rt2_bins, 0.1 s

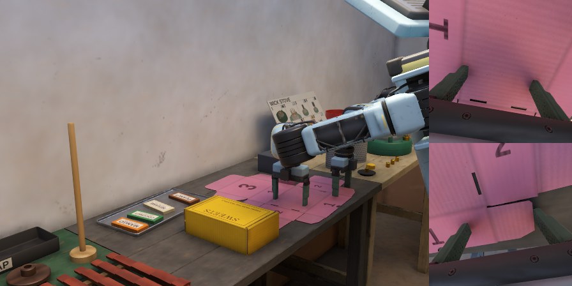R 380 -132 19, 0 3 -100, -1 -100 -3, 101. L 491 46 15, 0 0 -100, -100 1 0, 100. Base. Camera -174 1370 572, 58 -78 -24, -81 -59 -2

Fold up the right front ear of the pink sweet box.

0 128 132 137 130 128 128 23 128 128 128 128 128 128 23 128 128 128
